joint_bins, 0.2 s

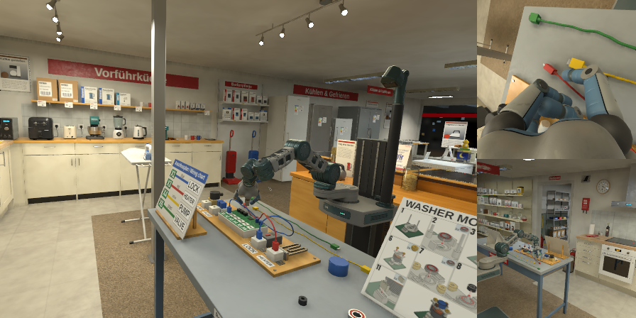R joints 0 -8 54 67 78 59 -124, 605 -154 46, -28 -55 -79, 36 70 -62, 0, tips 0 24 126, 26 0 158, 0 -18 91, -26 0 157. Torso joints 554. Base. Camera 1295 1003 467, -47 -87 -15, -88 47 5

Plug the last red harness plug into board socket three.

139 118 102 176 88 113 161 0 128 128 128 128 128 128 128 128 128 128 128 128 128 128 128 128
